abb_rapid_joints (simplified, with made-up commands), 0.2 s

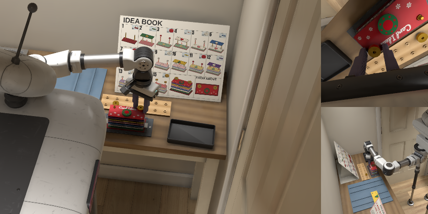R joints -19 94 82 103 84 97 121, 658 -268 87, 0 0 -100, 44 90 0, 32. Torso joints 552. Base. Camera -738 -356 1434, 72 1 -69, 8 -99 7
MoveAbsJ [-19.2,94.3,82.0,103.2,83.7,96.6,121.2], v10, fine, tool0;
g_MoveTo 32.3;
Set_torso [552.3];
Set_base [0.0,0.0,0.0];

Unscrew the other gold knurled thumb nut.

MoveAbsJ [-19.0,93.6,81.4,103.1,84.3,97.5,150.1], v20, fine, tool0;
Set_base [0.0,0.1,0.0];
